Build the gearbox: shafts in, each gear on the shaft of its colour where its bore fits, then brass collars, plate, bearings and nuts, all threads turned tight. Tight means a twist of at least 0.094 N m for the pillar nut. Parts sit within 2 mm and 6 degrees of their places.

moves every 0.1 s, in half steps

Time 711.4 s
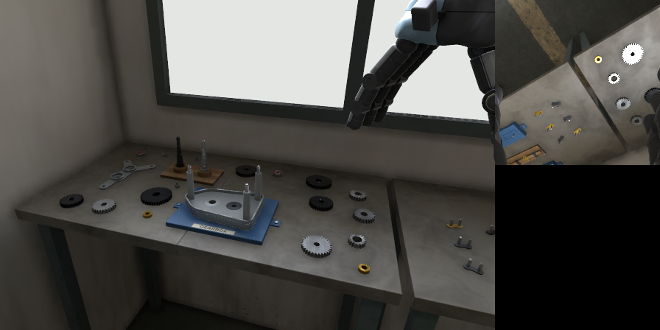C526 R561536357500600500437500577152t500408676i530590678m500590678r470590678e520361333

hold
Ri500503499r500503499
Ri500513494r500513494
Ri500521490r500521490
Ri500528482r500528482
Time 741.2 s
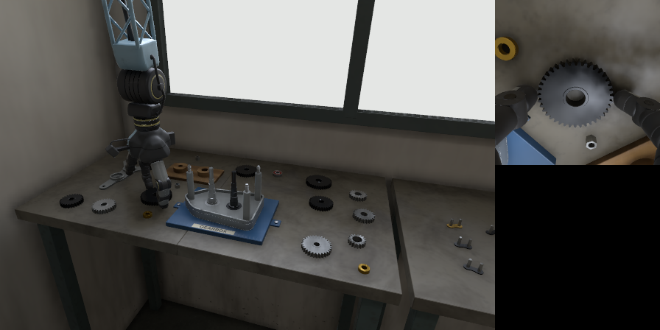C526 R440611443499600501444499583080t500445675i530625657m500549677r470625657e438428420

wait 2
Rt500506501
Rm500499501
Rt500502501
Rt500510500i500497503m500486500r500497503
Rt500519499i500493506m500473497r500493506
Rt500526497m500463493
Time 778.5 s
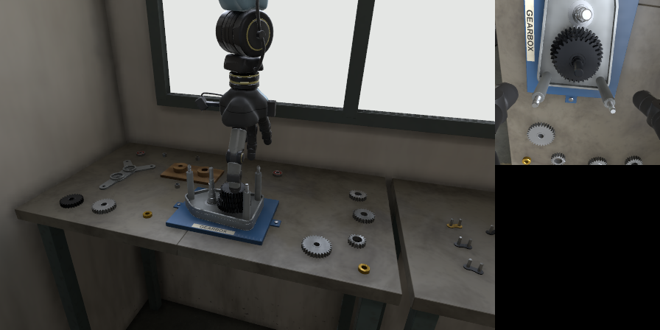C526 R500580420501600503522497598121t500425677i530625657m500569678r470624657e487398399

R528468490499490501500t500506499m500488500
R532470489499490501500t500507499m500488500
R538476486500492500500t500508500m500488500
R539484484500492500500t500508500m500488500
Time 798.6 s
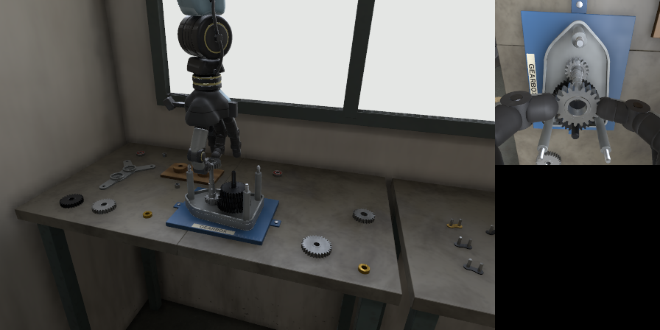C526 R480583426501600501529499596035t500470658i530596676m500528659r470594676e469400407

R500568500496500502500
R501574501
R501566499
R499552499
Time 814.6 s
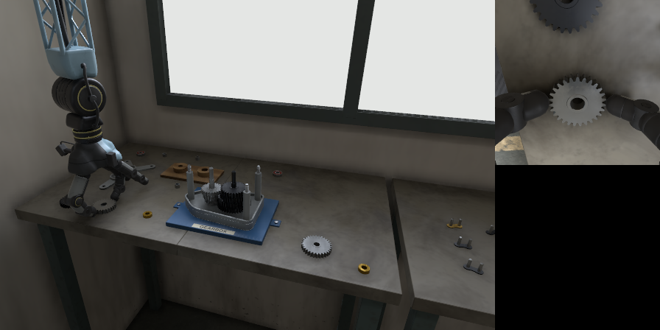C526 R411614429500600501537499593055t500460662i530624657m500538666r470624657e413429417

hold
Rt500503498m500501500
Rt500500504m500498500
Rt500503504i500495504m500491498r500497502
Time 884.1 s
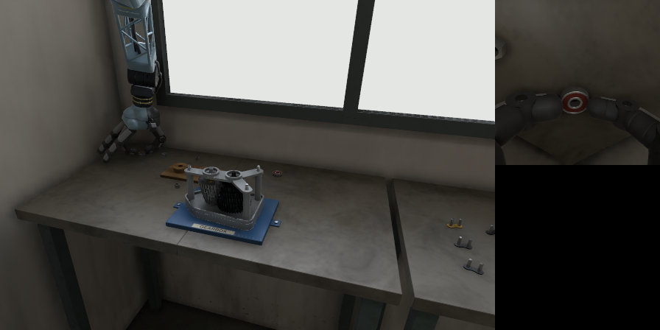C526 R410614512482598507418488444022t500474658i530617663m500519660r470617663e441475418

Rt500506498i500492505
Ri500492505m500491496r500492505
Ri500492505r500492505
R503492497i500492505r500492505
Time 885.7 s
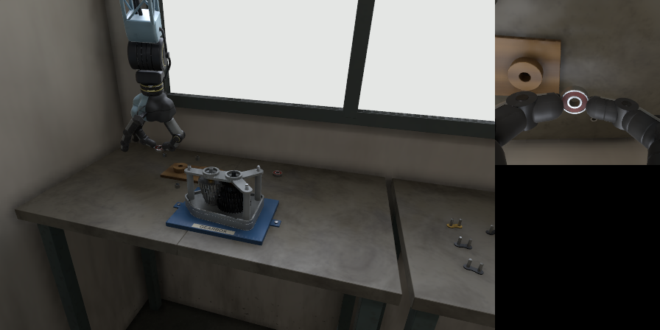C526 R436595480496598519405490530021t500474658i530595676m500518660r470594676e443422418

R567460418496570496500
R566460416496570496500
R564460418497570497500
R564460418497568497500
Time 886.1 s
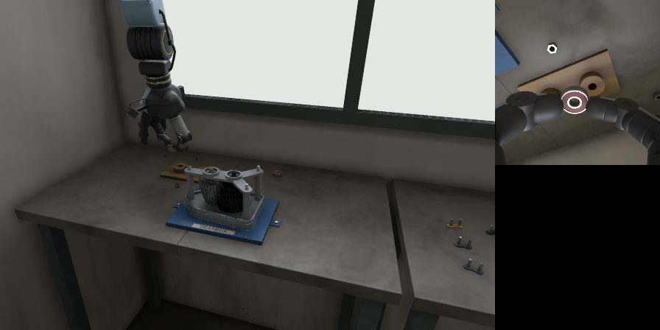C526 R448588465505598517427492568021t500474658i530595676m500518660r470594677e438409415

R567462418494570497500
R566462419494570497500
R564466418496570499500
R566470416496568499500
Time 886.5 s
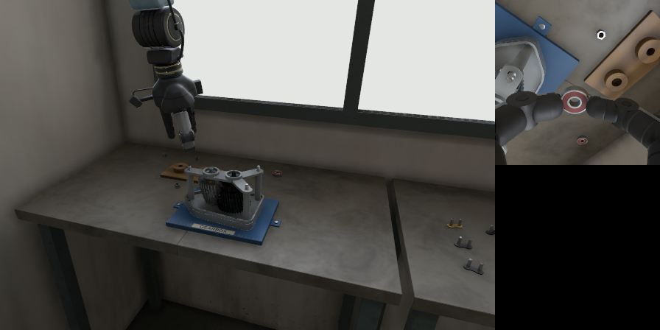C526 R464579446513599510474494596021t500474658i530595677m500518660r470594677e437399412

R570478415496570499500
R566486419496566499500e508488494
R555492434497554500500e511494497
R540496453497540500500e510498498
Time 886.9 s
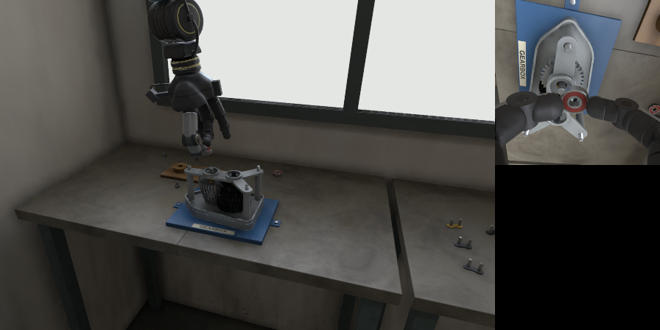C526 R477575430516599502519495598021t500474658i530595677m500518660r470594677e441396410

R521498474497522500500e501504501
hold
hold
hold
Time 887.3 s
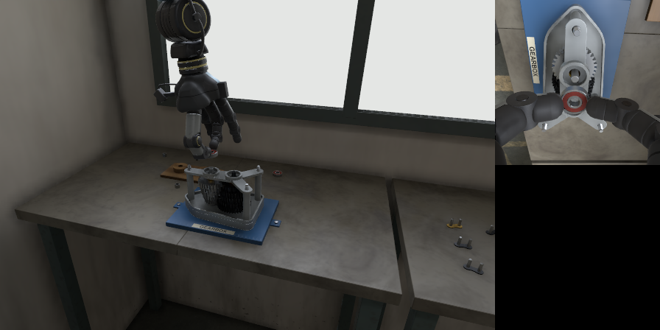C526 R480575427516599499529497596021t500474658i530595677m500518660r470594677e441396410

hold
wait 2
R500500500
hold
hold
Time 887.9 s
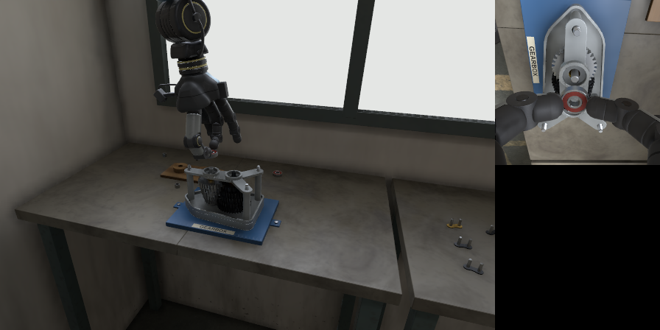C526 R480575427516599499529497596021t500474658i530595677m500518660r470594677e441396410

R500512500500500506500
R500520500501500514500
R503524500501500517500
R503520500502500515500
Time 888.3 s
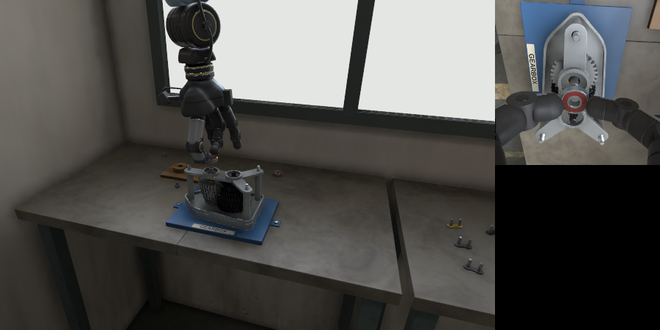C526 R480579427509600499529498596021t500474658i530595677m500518660r470594677e451397410

R499522499
R497524500
R499522501
R500516500
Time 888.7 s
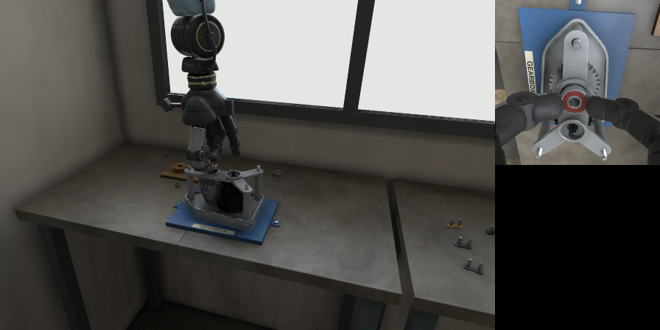C526 R479583427506600499529499596021t500474658i530595677m500518660r470594677e458401410

hold
hold
hold
R501502499499500504500t500503498m500495498
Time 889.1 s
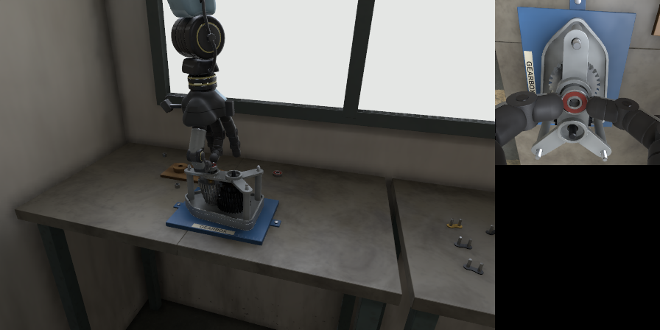C526 R479584427505600500529499596021t500474658i530595677m500519660r470594677e459401410

R501500499499500507500t500500501m500499500
R504492498500500508500t500499500m500501500
R503486497500500508500t500499500
R501488499t500498500m500502500
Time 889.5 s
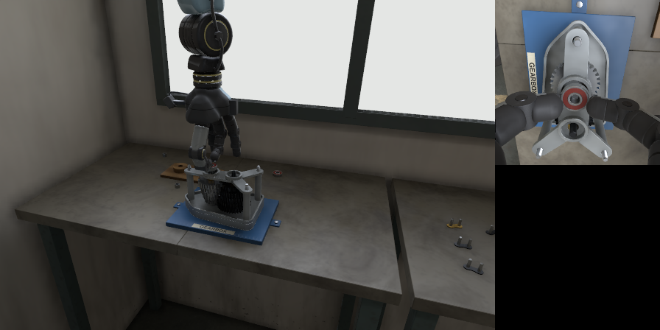C526 R480582427500600499529501596022t500474659i530595677m500519660r470594677e465400408

Ri500511494m500504500r500511494
Rt500500499i500517491r500519489
R500498500t500504499i500528481m500498500r500529481
R501498499t500507499m500495500
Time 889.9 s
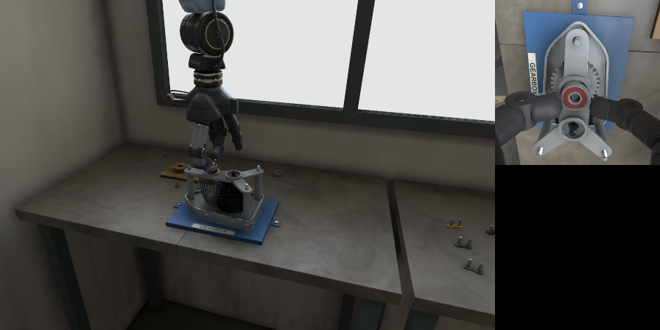C526 R480582427500600499529501596023t500474658i530615665m500521660r470616664e465399408

Ri500514489
Rt500505500m500496500
Rt500503500
Rt500503500
Rt500500499i500499501m500497499
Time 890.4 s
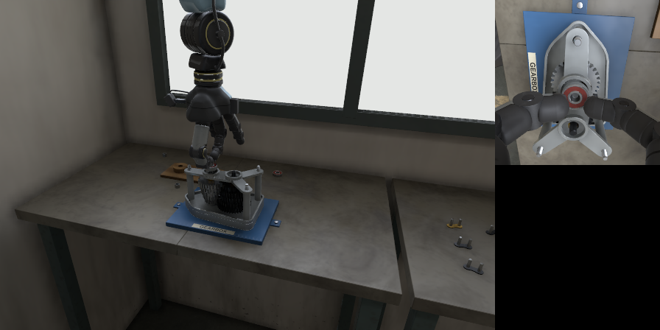C526 R480582427500600499529501596013t500480658i530625657m500516660r470624657e465399408

Rt500502498i500497503m500493497r500496504
Rt500499500i500499500m500499500r500501500
R500504500t500501501i500500499m500502501
R500508500t500501501i500502498
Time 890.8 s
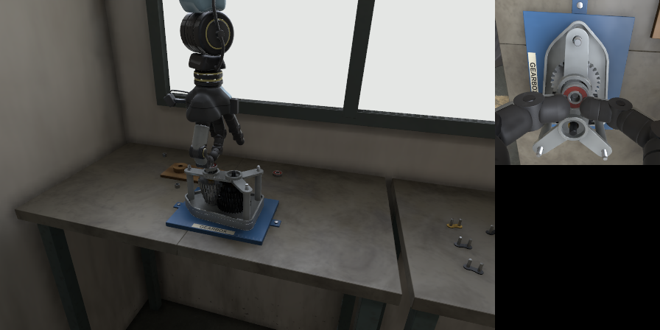C526 R480582427500600499529501596009t500481657i530623658m500513659r470624658e465399408

R500512500
R500512500t500499500m500503500
R499512499
R499514499m500503501
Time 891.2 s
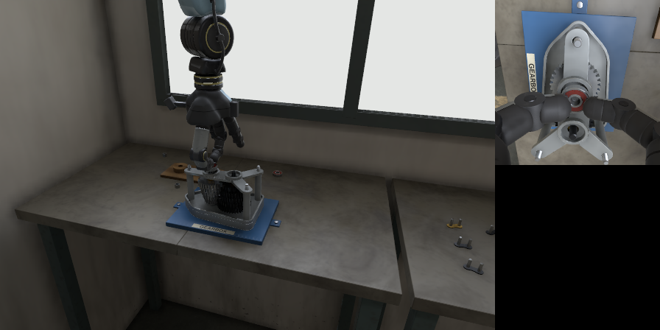C526 R480584427500600499529501596011t500482657i530625657m500515658r470623658e466401408

R500518500t500496501m500505502
R500520500t500496502m500506503
R500520500t500495503m500507504
R499524499t500494504m500509505
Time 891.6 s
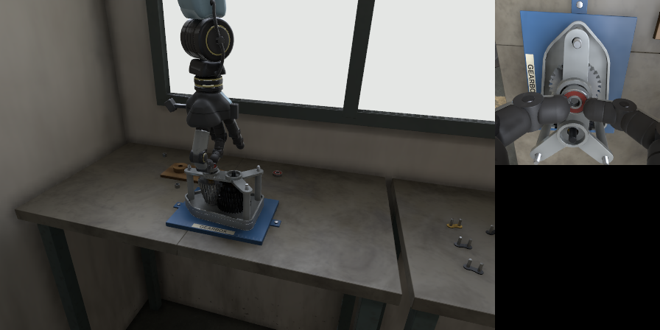C526 R480585427500600499529501596012t500481655i530625657m500515656r470623658e466402409

R499526499t500493504m500511506
R499528499t500492505m500512507
R499530499t500492506m500513508
R499532499t500492507m500514510
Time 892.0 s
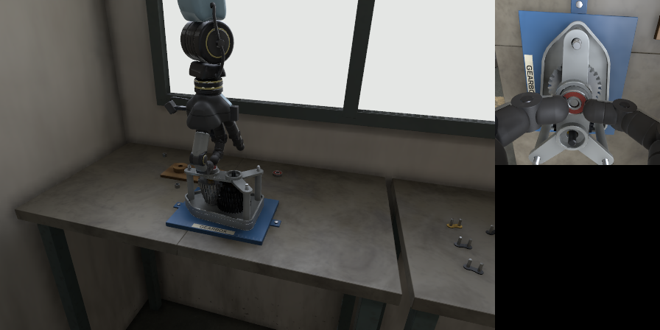C526 R480586427500600500529500596012t500480654i530625657m500515654r470623658e467403409

R499536499t500491508m500516511
R499540499m500517512
Rt500490509m500519513
Rt500496505i500499501m500508508r500501499
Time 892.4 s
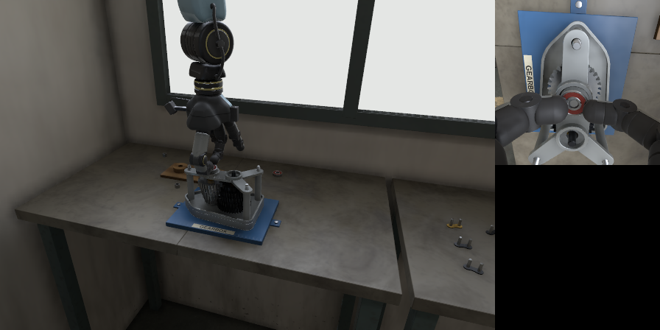C526 R480586427500600500529500596013t500479654i530625657m500515653r470623658e467404409

Rt500501503i500494505m500501505r500498502
Rt500504501i500493506m500496502r500494505
Rt500505501i500493506m500494502r500491507
R499526499t500504502i500496503m500495503r500494505
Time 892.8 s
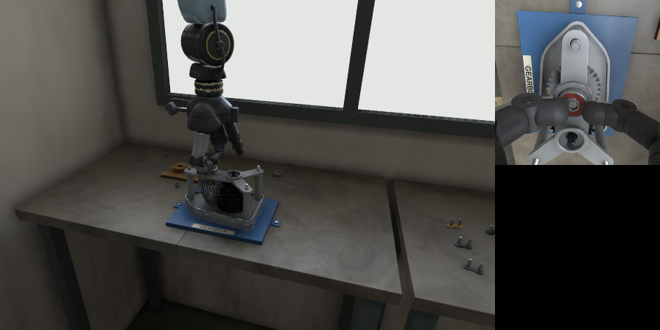C526 R480587427500600499529501596009t500481651i530618662m500514651r470614666e467404409

R500506497t500500504i500501499m500501506r500503497
R500490497t500494506i500506495m500508508r500510492
R500480497t500492506i500508494m500511508r500508494
R500480500t500500503m500503505r500510492
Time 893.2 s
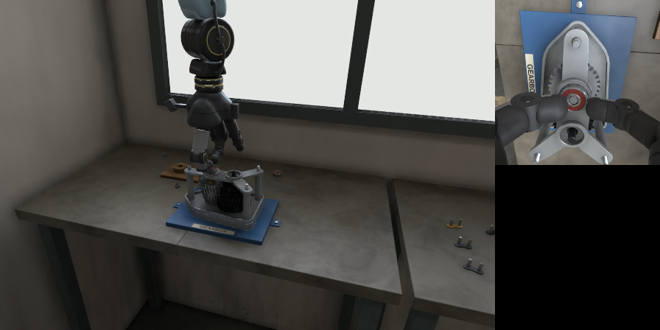C526 R480585427500600499528501596016t500479656i530623659m500518658r470619662e466402409

R499488501i500501499m500499501
Rt500507498i500497503m500491496r500501499
R500500500t500503500i500501499m500499500r500502498
Rm500499500
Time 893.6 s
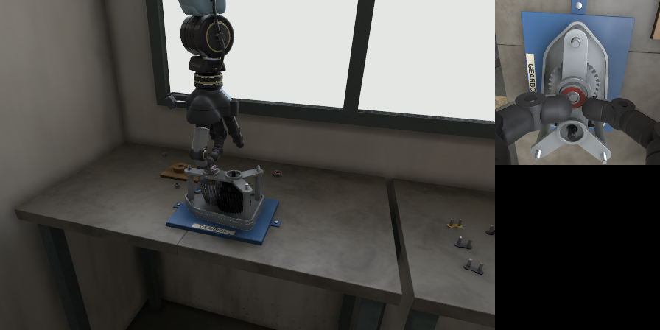C526 R480583427500600499529501596009t500483656i530622659m500515658r470621660e466401408

Rt500503499i500499500m500496499r500500499
Rt500498501i500502498m500501501r500503497
Rt500502499i500498502m500495499r500502498
R500504500t500499501i500503498m500503502r500503497
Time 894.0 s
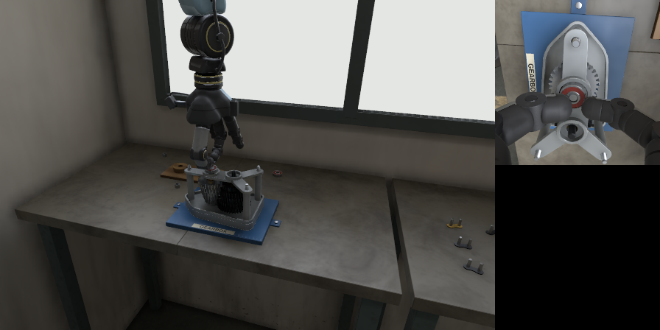C526 R480583427500600499529501596007t500483657i530624658m500513658r470619662e466401408

R500508500r500503497
R500512500t500499501m500503502
R500512497r500507494
R500510497t500498501m500502501
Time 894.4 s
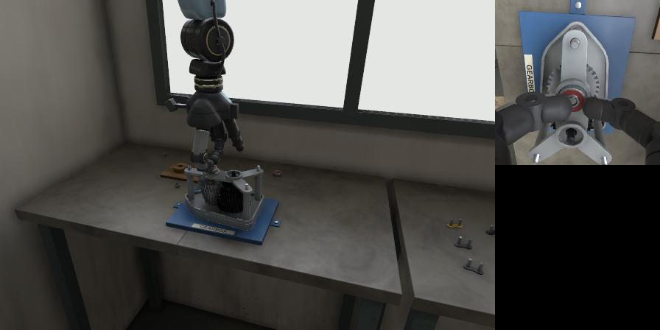C526 R480585427500600499529501596009t500482657i530624658m500515659r470620661e466402409

R500512494m500503501
R500514494t500496500m500505502
R500518494t500495501m500506503
R500520494m500506504
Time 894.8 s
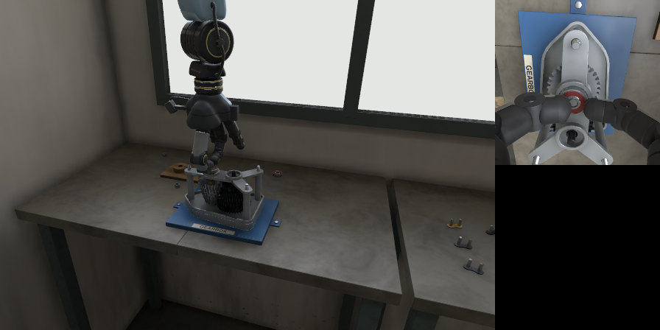C526 R480586427500600500529500596011t500482655i530624658m500516656r470625657e467403409

R498522493t500494503m500507505
R498524493t500494504m500508506
R500528494t500493505m500508507
R500530494t500490507m500511508
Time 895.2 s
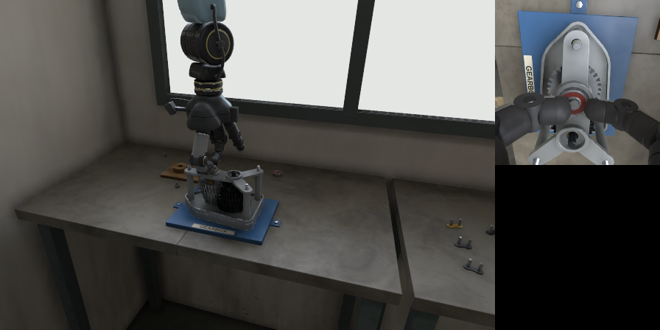C526 R480586427500600500529500596011t500482653i530624658m500517656r470625657e467404409

R498532496t500489508m500512509
R498534496t500488509m500512509
R498534496m500513510
R498536496t500488509m500514510
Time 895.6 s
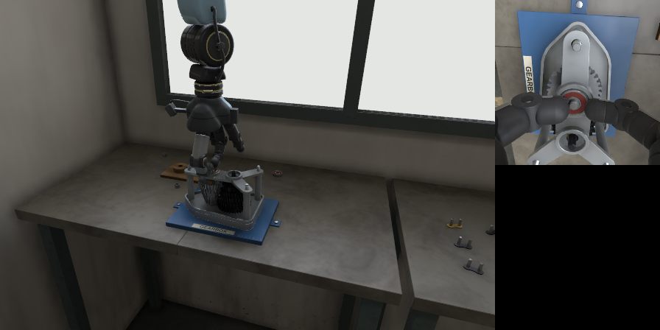C526 R480587427500600499529501596014t500480653i530624658m500517656r470625657e467405410

Rt500487510m500515511
Rt500487511m500517511
Rt500486512m500518512
Rm500519513
R498532496t500483513m500522513
R500516497t500482513m500524513
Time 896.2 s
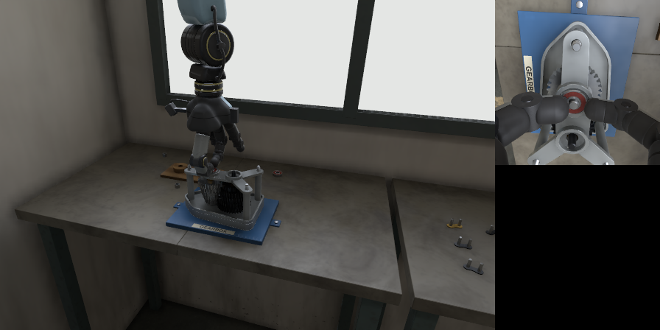C526 R480587427500600499529501596014t500479655i530624658m500517657r470625657e467404410

R500494497t500482512m500525513
R500472500501494499500t500479509m500524508
R506454503501484499500t500478505m500503496
R528452531503468497500t500494498m500492492
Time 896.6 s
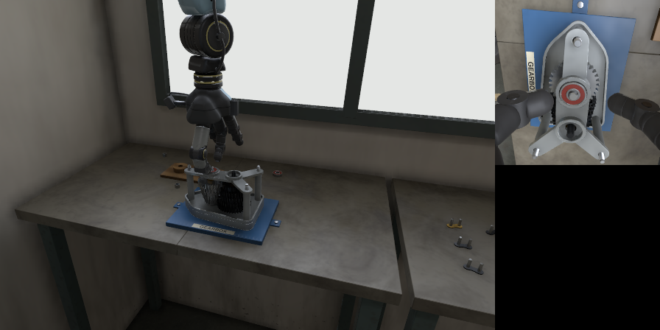C526 R480581428500600500524500597057t500461665i530624658m500541668r470625657e466399408

R555468561504454496500t500506494m500489493
R570498580506448497500t500510494m500493496e521518503
R573520583506446497500m500496498e537540507
R571536579506446497500
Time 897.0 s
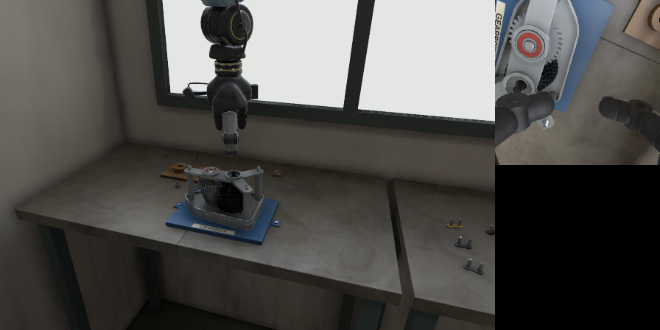C526 R493579442502600503489497599041t500466660i530624658m500531661r470625657e469401408

R567546578507446498500
R566554576508446500500t500501500
R566560574508446500500t500501500
R564562572508446500500
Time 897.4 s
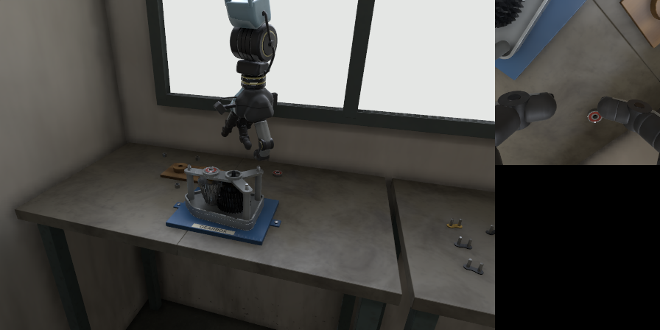C526 R506589458501600507453494588039t500468658i530624658m500530660r470625657e482416408

R564562572508446500500
R564562572510446501500
R561560569510448501500
R551548557509458502500
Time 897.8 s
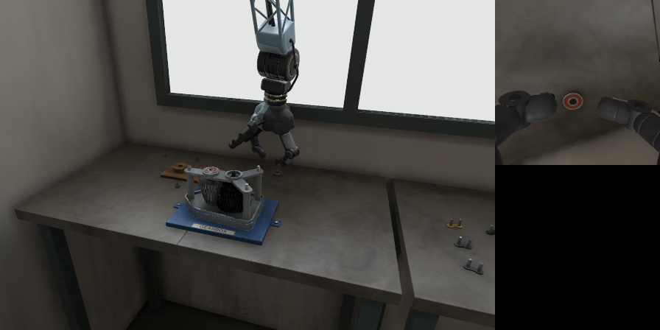C526 R517600470497599511426491567038t500468658i530624658m500530660r470625657e497436405

R537534542507470501500
R519518523504484501500e515540495
R506508508503494500500e503512500
hold
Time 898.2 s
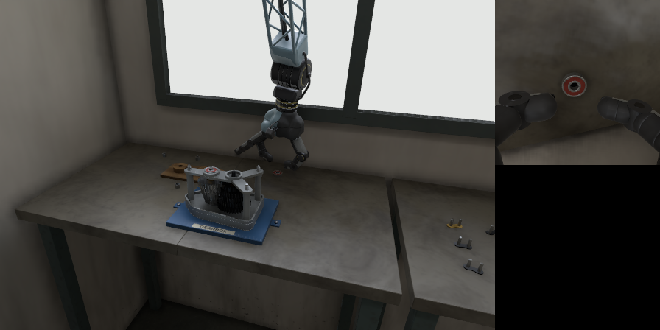C526 R524606478494599513415488551038t500468658i530624658m500530660r470625657e501446403

hold
hold
R499500499
hold
R497500500
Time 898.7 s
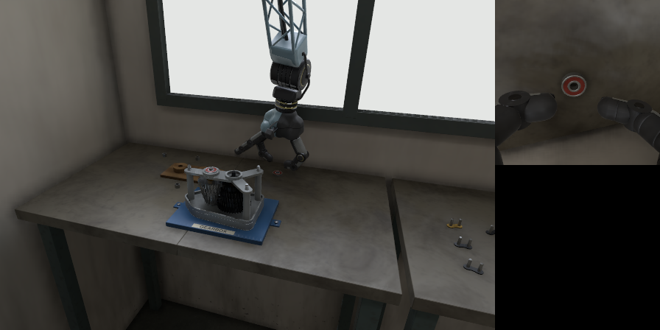C526 R524606478494599514415488551038t500468658i530624658m500530660r470625657e502446403

R499500499
hold
hold
hold
R499518499
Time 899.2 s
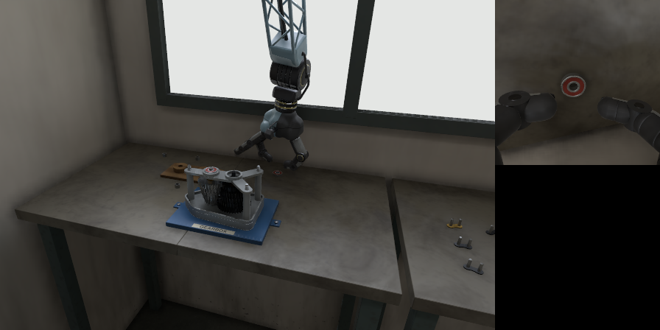C526 R524606478494599514415488551038t500468658i530624658m500530660r470625657e502445403

R497536500
R497544500
R499534501
R500520500
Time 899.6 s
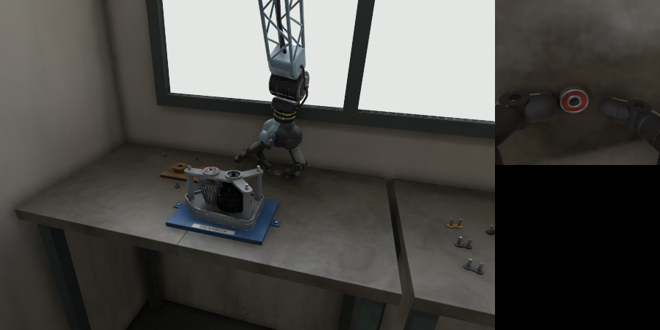C526 R523614478494599513415488551038t500468658i530624658m500530660r470625657e501453403

hold
hold
Rt500501500m500498500
Rt500505500m500495500
Rm500495500
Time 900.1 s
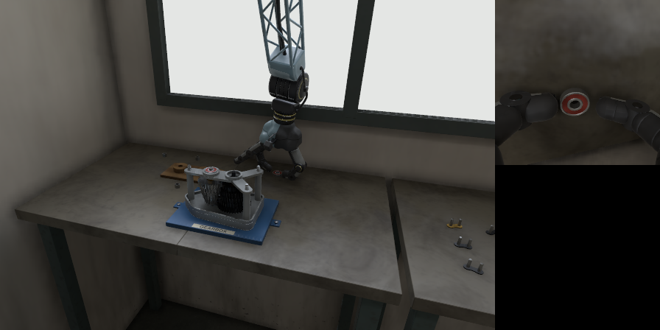C526 R523614478494599514415488551035t500469658i530624658m500528660r470625657e501454403

Rm500495500
Rt500503500m500495500
Rt500503500m500495500
Rt500503500m500495500
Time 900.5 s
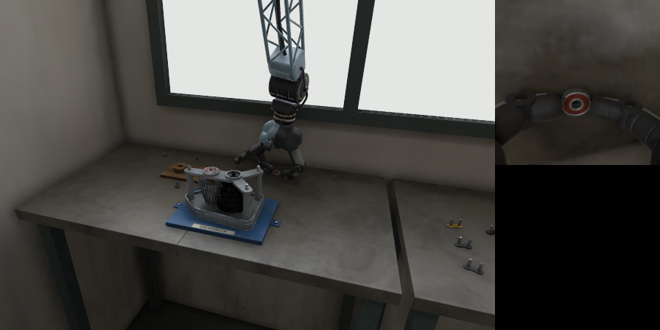C526 R523614478494599514415488551025t500473658i530624658m500522660r470625657e501454403

Rt500503500m500495500
Rt500500499m500498499
Rt500501498i500499501m500495497r500498502
Ri500496503r500495504
Rt500504499i500495505m500495498r500494505
Ri500495504r500494505
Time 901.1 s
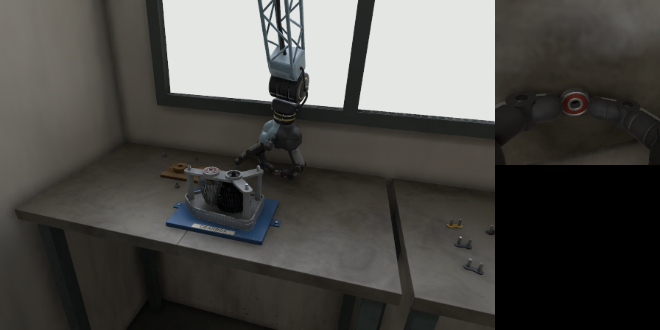C526 R523614478494599514415488551022t500474657i530620661m500519659r470620661e501454403

Ri500493505r500493505
Rt500503499i500493505r500494505
Rr500495504
R500494497i500495503r500496503
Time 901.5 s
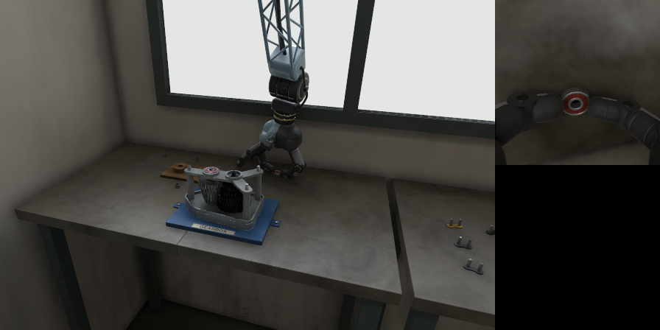C526 R523614478494599514415488551022t500475658i530613666m500520660r470614666e501454403

R497482494r500500499
R495470487500504500500
R491466481500510500500t500504498i500497502m500494497r500498501
R483458465499522499500t500505498i500495503m500493497r500492505
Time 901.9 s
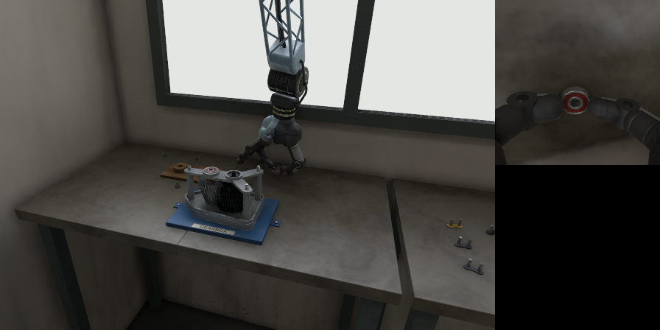C526 R523609476495599514417488554021t500475658i530609668m500519660r470613666e501447403

R472448447499536499500i500494504m500492497r500492505
R466436434497548497500t500506498i500493504m500491497r500492505
R465430425497554497500t500506497i500492504m500490496r500492505
R463430425496556499500i500493504r500492504
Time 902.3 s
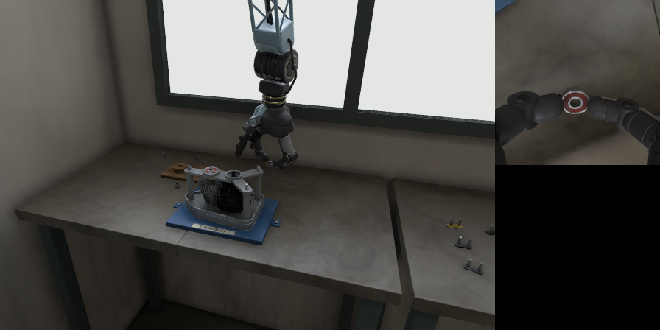C526 R517599465500599514433489573021t500475658i530603672m500519660r470605671e494426405

R463432425494556497500i500494503r500493503
R461434424493556499500
R458436424494556500500i500497501r500497501
R457442420494556500500
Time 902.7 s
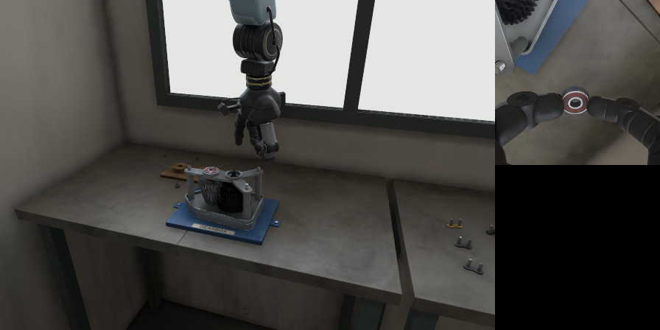C526 R509584448506599510472492596021t500475658i530596676m500519661r470596675e482407405

R452452419493556499500
R448462417493554499500
R444472419494554500500
R450484424494548500500
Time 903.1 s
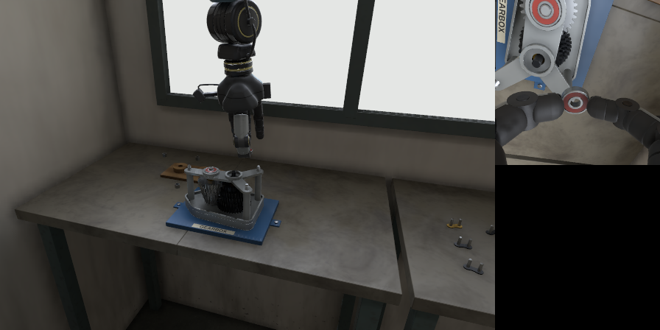C526 R498576431509599505510495599021t500475658i530595676m500519661r470595676e470396404

R461492442496538502500
R473498464497522500500
R488500484497510500500
hold
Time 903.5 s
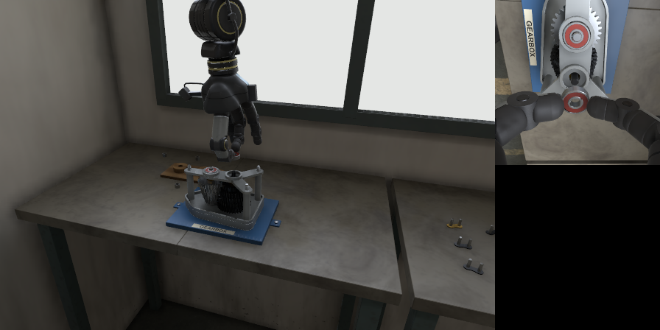C526 R493575422510600501529496596021t500475658i530595676m500519661r470595676e466393405

R500500500
hold
hold
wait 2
R501498501
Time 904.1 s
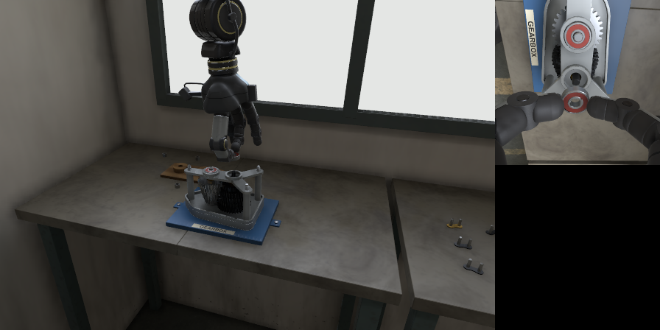C526 R493575422509600500529497596021t500475658i530595676m500519661r470595676e465393405

hold
hold
hold
R500518500503500500500
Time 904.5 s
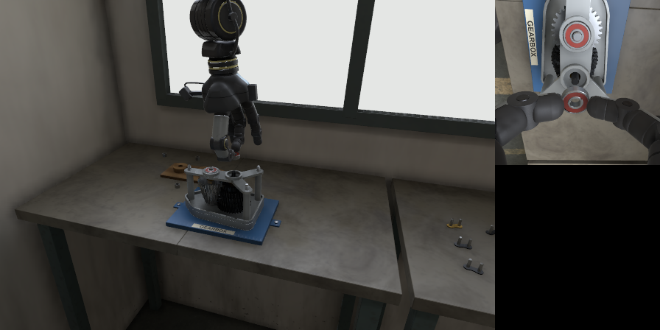C526 R493575423509600501528497596021t500475658i530595676m500519661r470595676e465393405

R501534499504500501500
R501542499504500501500
R503536500504500501500
R500526500
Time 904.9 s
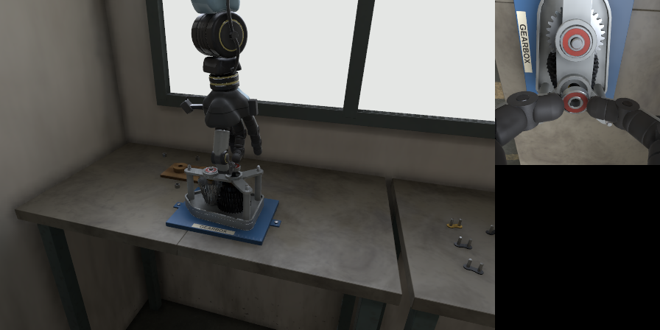C526 R493583423509600503529494596021t500475658i530595676m500519661r470595676e472399406

R500518497
hold
hold
R500502500497500506500t500505498m500492496
